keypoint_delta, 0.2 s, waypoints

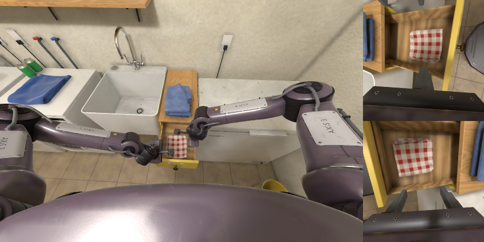R 56 646 309, -6 95 29, 3 -29 96, 77. L -103 654 249, 18 88 44, -3 46 -89, 0. Base. Head 0 56. Camera 1544, 0 83 56, 100 0 0

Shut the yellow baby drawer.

R516495496498500497496502498 L511506462494495513495488519 B500500500 E498500
